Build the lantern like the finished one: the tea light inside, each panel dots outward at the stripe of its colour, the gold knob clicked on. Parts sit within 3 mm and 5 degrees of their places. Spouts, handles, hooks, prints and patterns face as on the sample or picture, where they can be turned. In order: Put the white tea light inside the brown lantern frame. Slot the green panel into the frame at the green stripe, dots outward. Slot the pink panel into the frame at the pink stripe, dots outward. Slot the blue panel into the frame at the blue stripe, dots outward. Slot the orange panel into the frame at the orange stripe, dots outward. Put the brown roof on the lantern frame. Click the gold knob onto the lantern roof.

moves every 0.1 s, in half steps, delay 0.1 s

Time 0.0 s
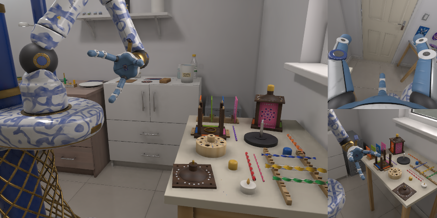C516 R465520416482506402407532519142t500418647i571541647m429541647e440443471

hold
B503501501
B509505504
B518510509
B527516513
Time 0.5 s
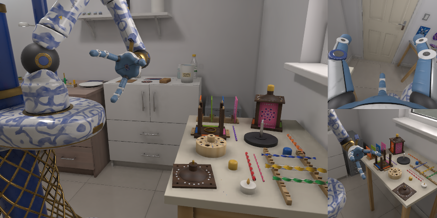C516 R468520417482506402407532519142t500418647i571541647m429541647e441443472

B535520516
B539522518
B542523520
B542524520
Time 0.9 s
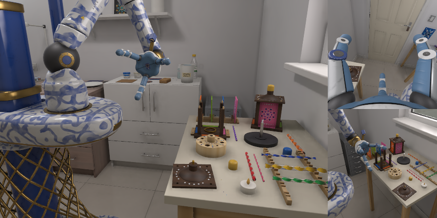C516 R486520425487506401406532514142t500418647i571541647m429541647e455443477

B540523519
B536521517
B530517515
B522512511
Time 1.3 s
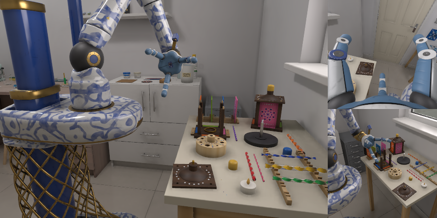C516 R504521433492506401406532510142t500418647i571541647m429541647e473443485

B513507506
hold
hold
hold
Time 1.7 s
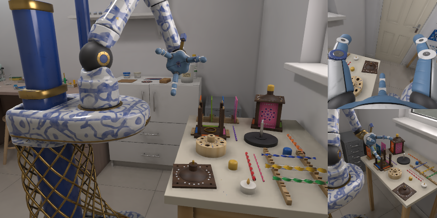C516 R511520437494506400405532508142t500418647i571541647m429541647e479443488

hold
hold
hold
R508504488506506499500t500502500i499499500m501499500
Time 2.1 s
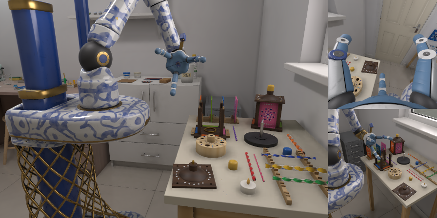C516 R511520436494506400405532508142t500418647i571541647m429541647e479443488

R519510475514514499500t500507500i494497500m506497500
R531520456526524496500t500512500i490494500m510494500
R540528440535532492500t500511500i490495500m510495500
R553536423544540486500t500509500i491495500m509495500
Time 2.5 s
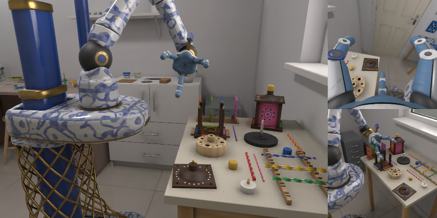C516 R514523432484516403407531520133t500425647i565537647m435537647e482443484

R562542411551546483500t500506500i491495500m509495500
R567546403552550476500t500505500i491494500m509494500
R567550402551552470500t500505500i491495500m509495500
R563552402547552463500t500506500i491495500m509495500
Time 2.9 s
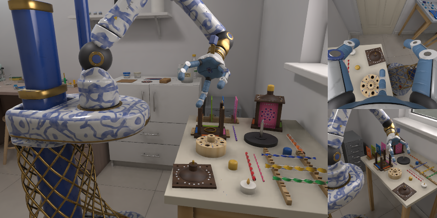C516 R527535412456554428428527564107t500436647i552530647m448530647e492446470

R563556402544550458500t500507500i491495500m509495500
R559558405541550454500t500508500i491494500m509494500
R557562406536552451500t500508500i490494500m510494500
R554568410532552448500t500508500i490494500m510494500
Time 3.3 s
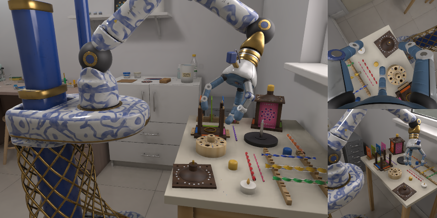C516 R539546396455581462461520590088t500444647i543525647m457525647e502454449

R548574420525550447500t500508500i489494500m511494500
R537572437518544451500t500509500i489494500m511494500
R527564455513536458500t500512499i489494499m511494499
R515550476508526470500t500512499i489493499m511493499
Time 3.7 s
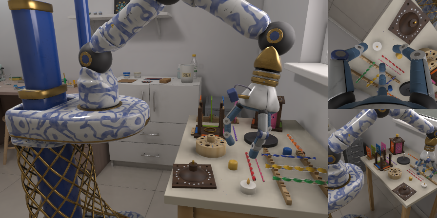C516 R550563378481598493504508600058t500456647i529517647m471517647e504462428

R506536489504518479500t500513500i495497500m505497500
R502520500t500512500i496497500m504498500
R500508502501502496500t500511500i496498500m504498500
Rt500503499i494497498m506497498
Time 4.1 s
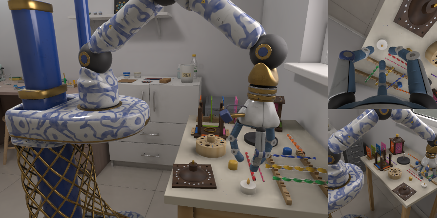C516 R551570376493600497516504599036t500471647i521512647m478512647e502463423

Rt500511496i482490492m518490492
Rt500504500i499500500m501500500
Rt500507498i493496497m507496497
Rt500496502i505503504m495503504
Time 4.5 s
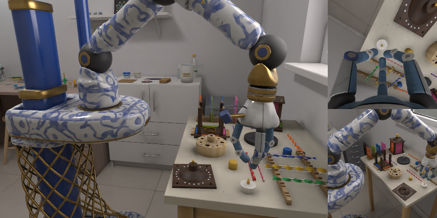C516 R551570376493600497516504599016t500480645i512507644m488507644e502463423

R500504500t500501502i502501503m498501503
R500508498
R500510498t500504501
R498510498t500502499i498498499m502498499
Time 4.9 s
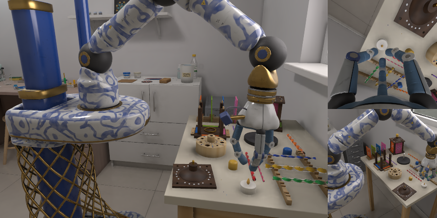C516 R551571376493600497516504599020t500480647i514509647m485509647e502464422

R498510500t500502500i500500499m500499500
R498510500
R500510500i501501500m499501500
R500510498
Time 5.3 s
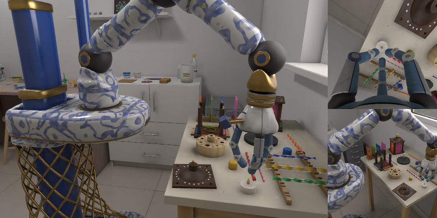C516 R551573376493600497516504599017t500483647i514508646m486508647e503465422

R500510498
R498510498
R498510500
R498510500
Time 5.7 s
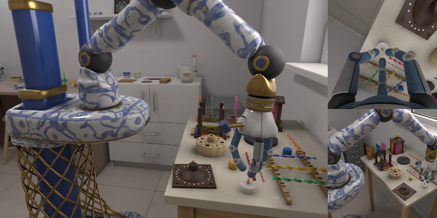C516 R551576376493600497516504599018t500483647i514508646m485508646e503466421

R500510500
R500512498
R500512500
R500512500
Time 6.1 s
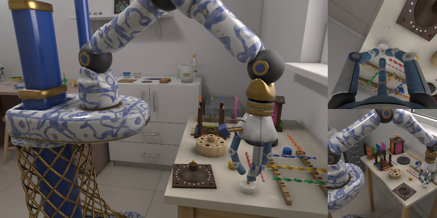C516 R551578376493600497516504599018t500483647i514508646m485509646e504467421

R500510500
R500510500
R500510500
R500512500
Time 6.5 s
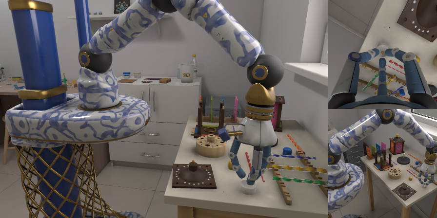C516 R551580376493600497516504599018t500483647i514508646m485509646e504468420

R500512500
R500512500
R500512500
R500500500t500504500i499499501m502499501
